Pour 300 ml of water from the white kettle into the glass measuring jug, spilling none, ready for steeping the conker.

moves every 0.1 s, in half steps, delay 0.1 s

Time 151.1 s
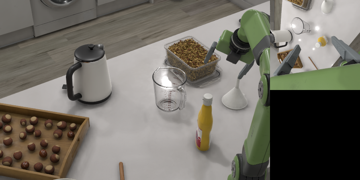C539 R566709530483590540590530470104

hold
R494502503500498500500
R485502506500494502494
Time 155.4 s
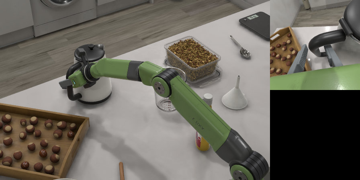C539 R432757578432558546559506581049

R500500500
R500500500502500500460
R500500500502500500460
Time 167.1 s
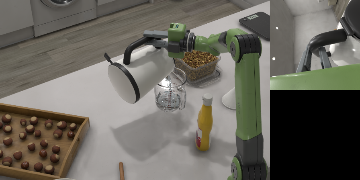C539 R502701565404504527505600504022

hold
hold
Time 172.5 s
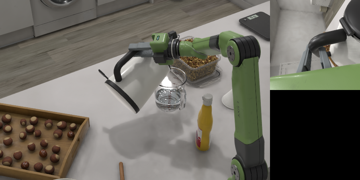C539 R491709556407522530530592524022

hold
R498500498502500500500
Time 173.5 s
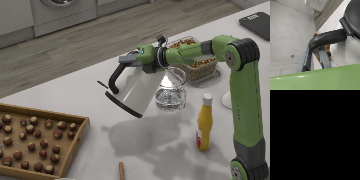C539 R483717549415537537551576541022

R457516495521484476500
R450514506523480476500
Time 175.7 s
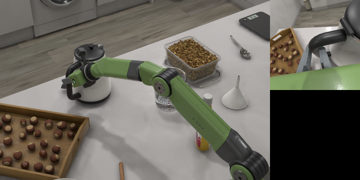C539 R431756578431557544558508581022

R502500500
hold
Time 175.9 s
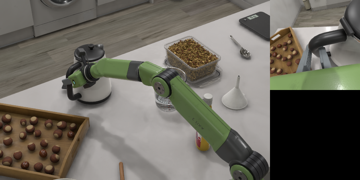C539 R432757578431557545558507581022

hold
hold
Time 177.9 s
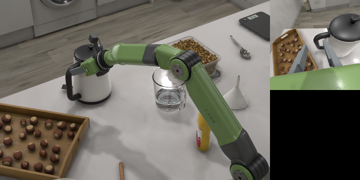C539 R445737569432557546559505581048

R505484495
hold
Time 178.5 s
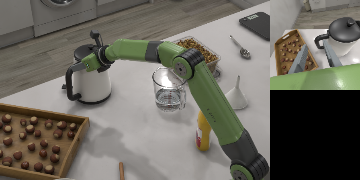C539 R446733568432557546559505581048

hold
hold
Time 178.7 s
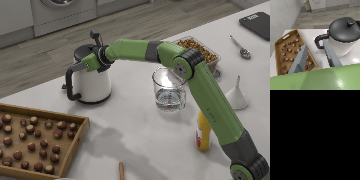C539 R446733568432557546559505581048

hold
hold
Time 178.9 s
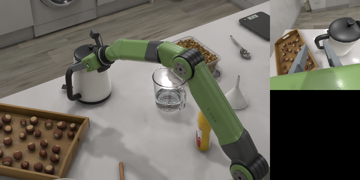C539 R446733568432557546559505581048

hold
hold
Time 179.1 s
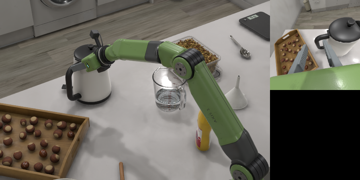C539 R446733568432557546559505581048

hold
hold
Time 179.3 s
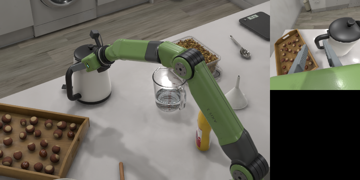C539 R446733568432557546559505581048

hold
hold
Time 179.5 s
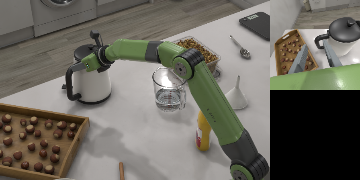C539 R446733568432557546559505581048

hold
hold
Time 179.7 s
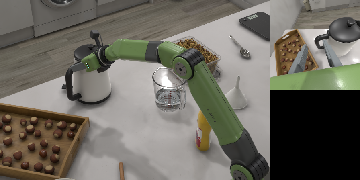C539 R446733568432557546559505581048

done
